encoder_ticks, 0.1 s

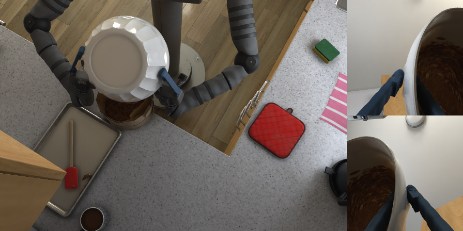R joints 58 45 -79 89 -88 -132 0, 454 -217 1219, -33 25 91, -4 -97 25, 5. L joints 60 23 -83 80 -94 -114 -5, 501 35 1219, -17 -22 96, -27 -93 -26, 6. Camera 883 115 2120, -26 -2 -97, -10 100 0
2708,2562,1154,3057,1045,541,2043,5,2736,2304,1103,2962,984,752,1987,6

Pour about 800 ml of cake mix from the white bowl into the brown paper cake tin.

2719,2563,1153,3056,1036,542,2047,0,2741,2301,1103,2967,981,754,1999,0
